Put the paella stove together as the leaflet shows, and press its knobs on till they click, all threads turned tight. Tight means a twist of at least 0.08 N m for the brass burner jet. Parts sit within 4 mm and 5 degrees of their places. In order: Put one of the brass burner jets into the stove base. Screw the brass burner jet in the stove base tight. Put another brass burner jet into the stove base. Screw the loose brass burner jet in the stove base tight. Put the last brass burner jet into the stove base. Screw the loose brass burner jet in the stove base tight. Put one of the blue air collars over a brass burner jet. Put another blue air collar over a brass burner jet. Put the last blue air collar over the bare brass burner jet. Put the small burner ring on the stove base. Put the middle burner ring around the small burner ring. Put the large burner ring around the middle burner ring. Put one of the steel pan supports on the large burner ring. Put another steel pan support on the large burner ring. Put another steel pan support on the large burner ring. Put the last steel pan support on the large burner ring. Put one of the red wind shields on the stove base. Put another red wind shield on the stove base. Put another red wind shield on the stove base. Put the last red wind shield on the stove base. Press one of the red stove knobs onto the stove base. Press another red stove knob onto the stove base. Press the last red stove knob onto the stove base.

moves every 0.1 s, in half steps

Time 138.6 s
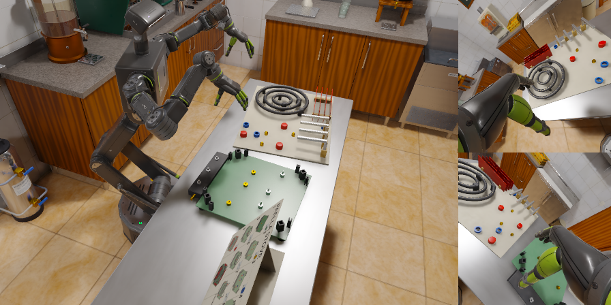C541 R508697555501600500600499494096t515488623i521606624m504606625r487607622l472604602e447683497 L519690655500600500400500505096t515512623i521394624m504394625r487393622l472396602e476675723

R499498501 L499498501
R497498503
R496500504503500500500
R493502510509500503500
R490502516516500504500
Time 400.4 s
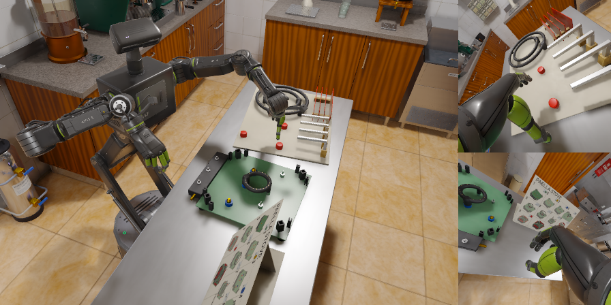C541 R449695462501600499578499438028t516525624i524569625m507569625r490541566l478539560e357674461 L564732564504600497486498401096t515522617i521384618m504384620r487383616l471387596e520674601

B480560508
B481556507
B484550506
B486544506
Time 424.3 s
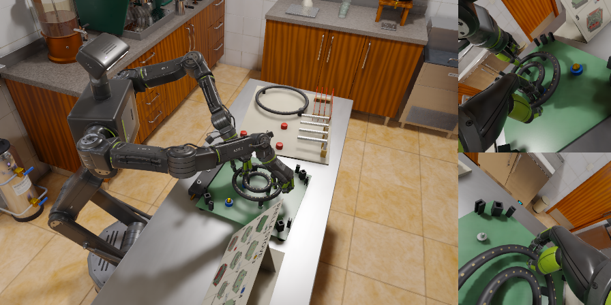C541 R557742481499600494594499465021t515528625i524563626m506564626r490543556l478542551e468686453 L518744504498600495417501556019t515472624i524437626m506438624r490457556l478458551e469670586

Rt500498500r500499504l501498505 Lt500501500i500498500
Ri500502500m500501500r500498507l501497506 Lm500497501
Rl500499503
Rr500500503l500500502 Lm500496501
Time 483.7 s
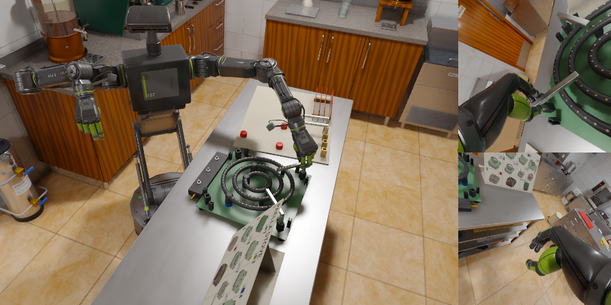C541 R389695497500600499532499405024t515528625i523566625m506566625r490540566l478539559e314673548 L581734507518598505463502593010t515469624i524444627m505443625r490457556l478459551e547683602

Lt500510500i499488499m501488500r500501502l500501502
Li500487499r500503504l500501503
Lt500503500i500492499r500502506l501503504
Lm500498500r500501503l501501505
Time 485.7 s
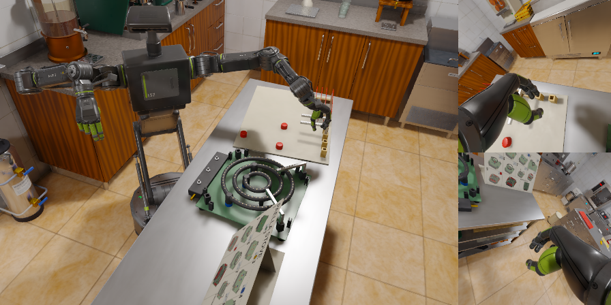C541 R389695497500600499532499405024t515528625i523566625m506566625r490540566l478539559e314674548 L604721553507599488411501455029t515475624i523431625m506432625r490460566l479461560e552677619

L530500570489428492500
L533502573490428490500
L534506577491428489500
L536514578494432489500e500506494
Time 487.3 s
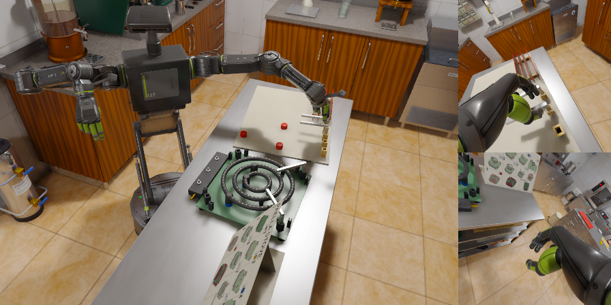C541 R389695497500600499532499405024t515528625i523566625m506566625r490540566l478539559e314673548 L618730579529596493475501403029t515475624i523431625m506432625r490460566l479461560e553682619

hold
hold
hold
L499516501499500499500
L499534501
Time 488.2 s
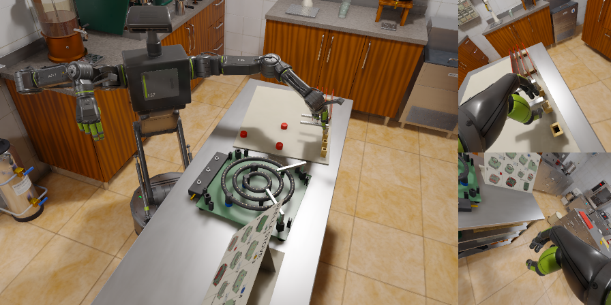C541 R389695497500600499532499405024t515528625i523566625m506566625r490540566l478539559e314673548 L618738579529595493475501403029t515475624i523431625m506432625r490460566l479461560e553686619

hold
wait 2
Lt500495500i500505500m500505500
hold
Lt500495500i500505500m500505500
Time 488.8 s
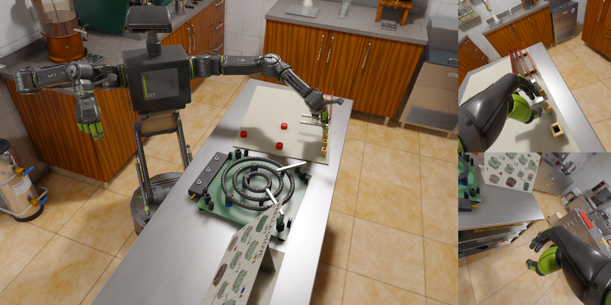C541 R389695497500600499532499405024t515528625i523566625m506566625r490540566l478539559e314673548 L618738579529595493475501403021t515472624i523435625m506435625r490460566l479461560e553686619

Lt500495500i500505500m500505500
Li500505500m500505500
Lt500496500i500505500m500505500
Lt500495500i500505500m500505500
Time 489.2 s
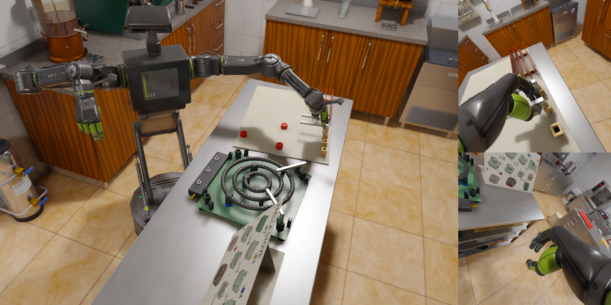C541 R389695497500600499532499405024t515528625i523566625m506566625r490540566l478539559e314673548 L618738579529595493475501403011t515467625i523441626m506441626r490460566l479461560e553686619

Lt500495500i500506500m500503500
Lt501495499i500502499m500502499
Lt502487495i499506497m500506496r500500498l500500498
Lt502478491i498509496m500510495r500500497
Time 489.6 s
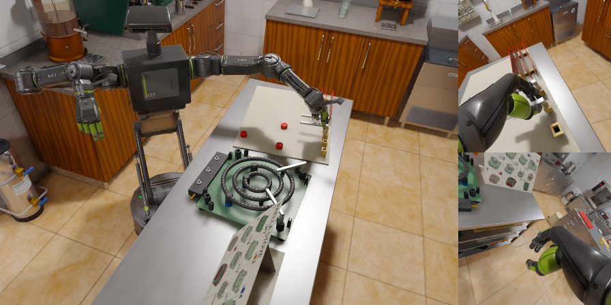C541 R389695497500600499532499405024t515528625i523566625m506566625r490540566l478539559e314673548 L618738579529595493475501403008t515465625i524442626m506442625r490460566l479461559e553686619

Lt502477491i498511496m499510495l501500497
Li498512496m499511495r500500497
Lr500500497l501500498
Ll500500498
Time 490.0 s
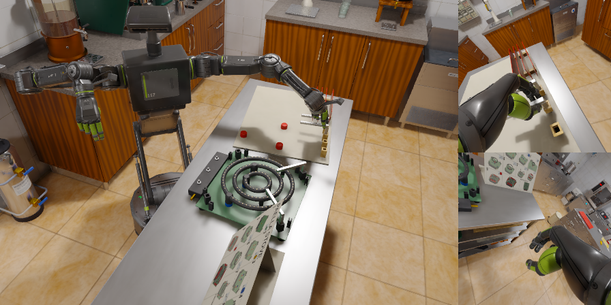C541 R389695497500600499532499405024t515528625i523566625m506566625r490540566l478539559e314673548 L618738579529595493475501403007t515465624i525443626m506443625r490460562l480461556e553686619

Lr500500497l500500498
hold
L496494502t503477491r500499497l500500498
L496480502
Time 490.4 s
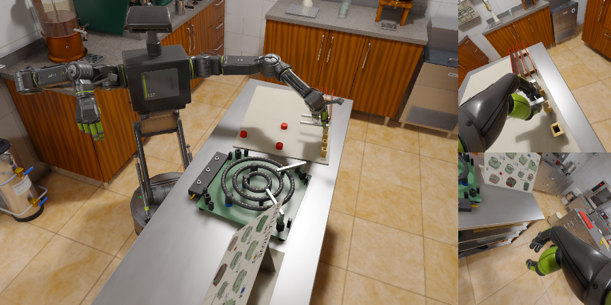C541 R389695497500600499532499405024t515528625i523566625m506566625r490540566l478539559e314673548 L618738579529595493475501403007t515465624i525443626m506443625r491459558l479461553e553686619

L496464502
L496456502i497511495r499499498l500499499
L494452500
L491450497501502499500e496478499
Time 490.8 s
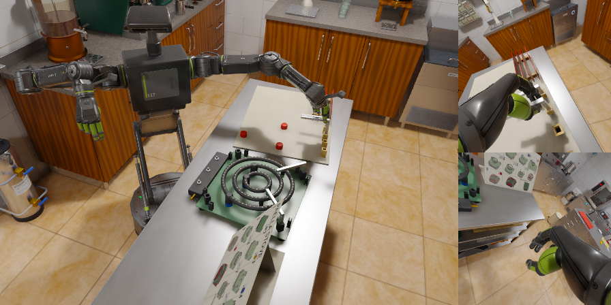C541 R389695497500600499532499405024t515528625i523566625m506566625r490540566l478539559e314673548 L618729579529595493475501403007t515465624i524443625m506443625r490458556l479460552e553683620

L484446493501506499500r500498499l500499499e496474504
L466438478501518501500
L447432463501528501500
L427444446503536503500
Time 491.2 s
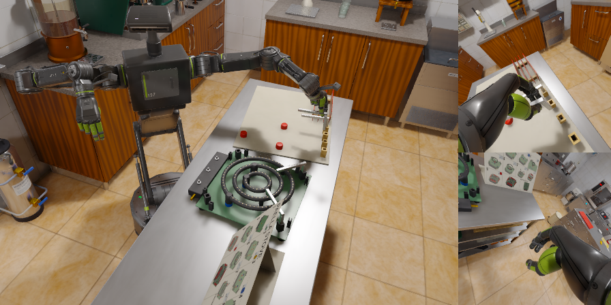C541 R389695497500600499532499405024t515528625i523566625m506566625r490540566l478539559e314673548 L610717572528596489460501408007t515465624i524443625m506443625r490457556l478459551e552678622

L412464435504542501500
L405480428504546501500e496484493
L404490427506548503500e493482487
L405494426504552504500e493484482
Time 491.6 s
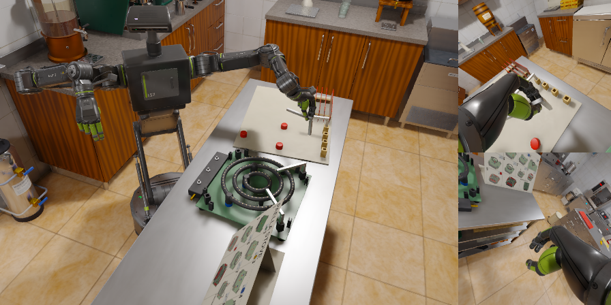C541 R389695497500600499532499405024t515528625i523566625m506566625r490540566l478539559e314673548 L589713556522596485431504428007t515465624i524443625m506443625r490457556l478459551e551675621

L405496428506554503500e493486482
L404496427506556503500
L404498427506558503500
L405498426506560500500
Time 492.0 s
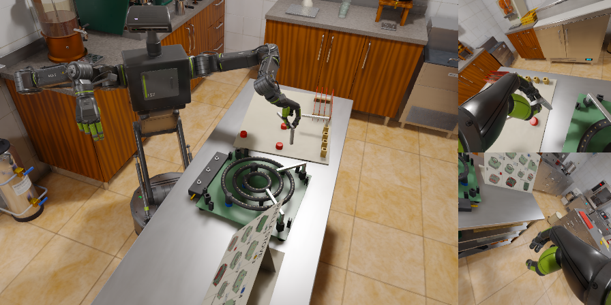C541 R389695497500600499532499405024t515528625i523566625m506566625r490540566l478539559e314673548 L569713540513597481407506463007t515465624i524443625m506443625r490457556l478459551e550672616

L407498427506560500500e487484468
L407498427506560500500e484482465
L407496427504562498500e482486461
L407498427504562498500e482490461
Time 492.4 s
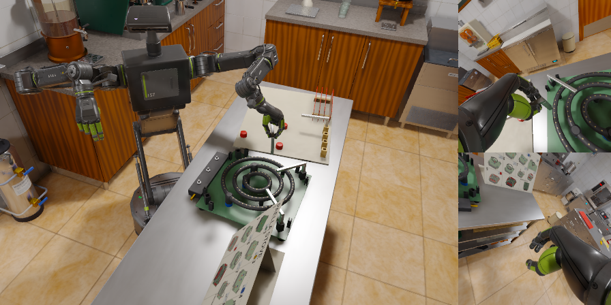C541 R389695497500600499532499405024t515528625i523566625m506566625r490540566l478539559e314673548 L548713523506598481401508508007t515465624i524443625m506443625r490457556l478459551e546669608

L407498427504560498500e479490458
L407498427503560497500e476492452
L408496426504558496500e475496451
L408496426501558496500e471498447
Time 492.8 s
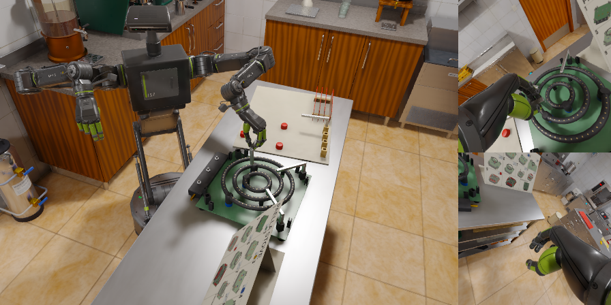C541 R389695497500600499532499405024t515528625i523566625m506566625r490540566l478539559e314673548 L528714507501599484414509551007t515465624i524443625m506443625r490457556l478459551e541667598

L408498426501556496500e468500447
L408498426501552496500e464500446
L407498427500550497500e459504441
L409500427500546497500e455510440
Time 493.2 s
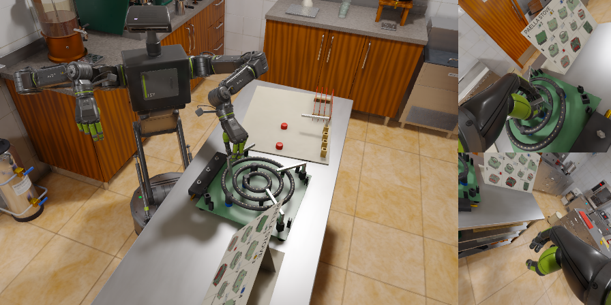C541 R389695497500600499532499405024t515528625i523566625m506566625r490540566l478539559e314673548 L507714491498599486440510580007t515465624i524443625m506443625r490457556l478459551e533667586

L409504427498544496500e449514437
L414512431497538497500e448516442
L425520439499532499500e449522446
L452530460499520499500t504477491l500499500e467526463
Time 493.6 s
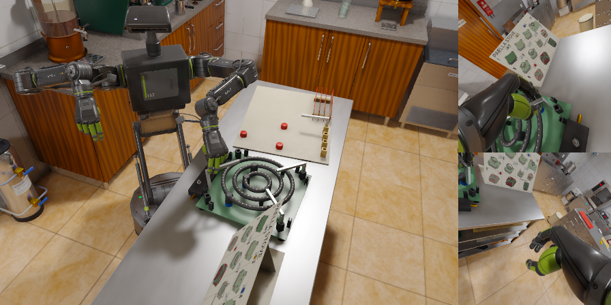C541 R389695497500600499532499405024t515528625i523566625m506566625r490540566l478539559e314673548 L489718476496599487464511593007t515465624i524443625m507443625r490457556l478459551e522670574

L478534482497510500500e485522481
L500522497
L503506503
hold
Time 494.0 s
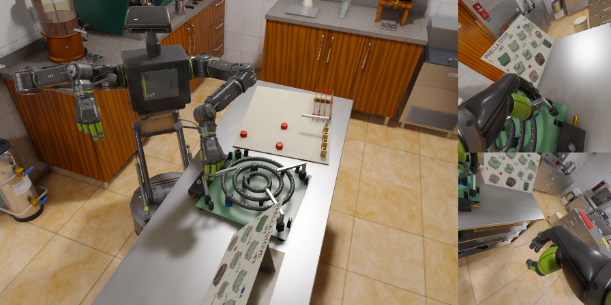C541 R389695497500600499532499405024t515528625i523566625m506566625r490540566l478539559e314673548 L488722475496599486466512593007t515465624i524443625m506443625r490457556l478458551e521673572

hold
hold
hold
hold
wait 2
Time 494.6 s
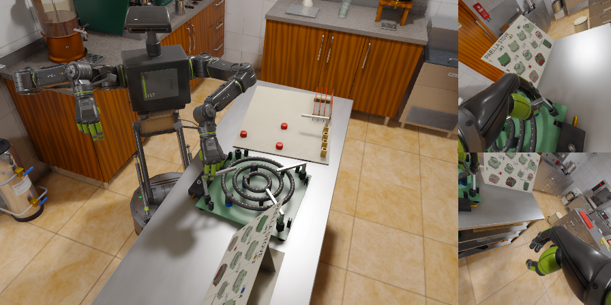C541 R389695497500600499532499405024t515528625i523566625m506566625r490540566l478539559e314673548 L488722475496599486466512593007t515465624i524443625m506443625r490457556l478458551e521673572

hold
L504498504
L506498506
hold
hold
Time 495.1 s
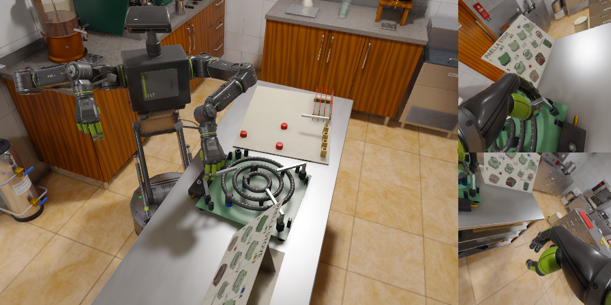C541 R389695497500600499532499405024t515528625i523566625m506566625r490540566l478539559e314673548 L489723475496599486466512593007t515465624i524443625m506443625r490457556l478458551e521673572

hold
L502496504500500497500
L502498504501498493500
L502502504501498493500
L500504503
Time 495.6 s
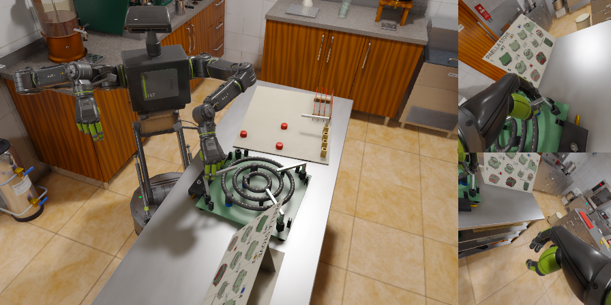C541 R389695497500600499532499405024t515528625i523566625m506566625r490540566l478539559e314673548 L489723475500599486466513593007t515465624i524443625m506443625r490457556l478458551e520673571

L499506504
L497504506
L496500507
L493498507
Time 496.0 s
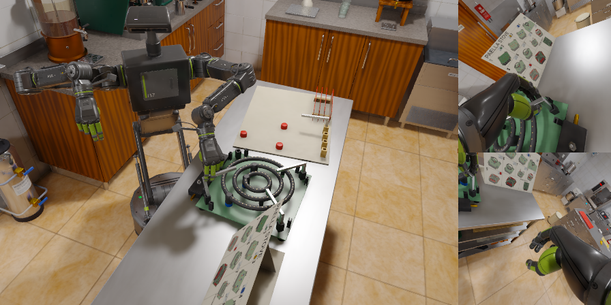C541 R389695497500600499532499405024t515528625i523566625m506566625r490540566l478539559e314673548 L488724476500599486466513593007t515465624i524443625m506443625r490457556l478458551e520673571

L494498506501500501500
L500500503502500504500
L508504500504500507500
L513504498504500510500
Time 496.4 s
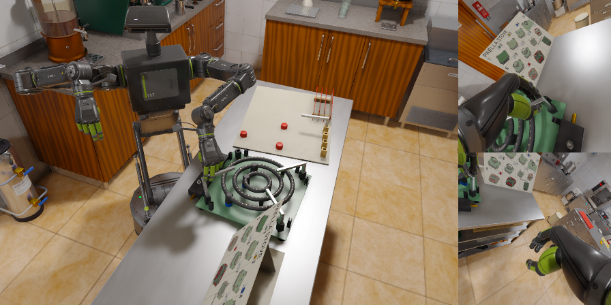C541 R389695497500600499532499405024t515528625i523566625m506566625r490540566l478539559e314673548 L488725476497599488465510593007t515465624i524443625m506443625r490457556l478458551e520674571

L513502498504500510500
L511500500503500508500
L511502500503500508500
L510502498503498508500
